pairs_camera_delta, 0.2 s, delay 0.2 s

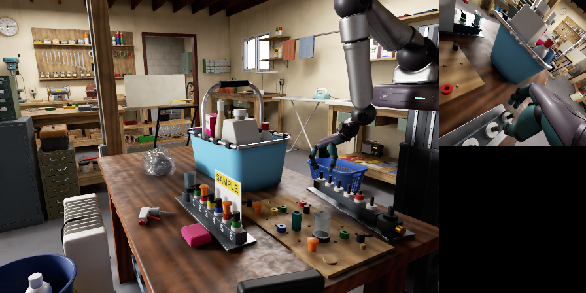R 381 77 1094, 0 97 25, -76 -16 63, 37, tips 15 21 124, 24 72 125, 6 72 126, -10 41 63, -22 40 57. Base. Camera 435, -3 -97 -22

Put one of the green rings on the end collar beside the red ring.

position x=-16 y=+14 z=-104 rotation rx=-0.7 ry=+9.2 rz=+0.8 grip=-1 thumb thumb_x=+0 thumb_y=+0 thumb_z=+0 index index_x=+0 index_y=+0 index_z=+0 middle middle_x=+0 middle_y=+0 middle_z=+0 ring ring_x=+0 ring_y=+0 ring_z=+3 little little_x=+1 little_y=-1 little_z=+2 | base forward=+0 left=+0 turn_left=+0.0
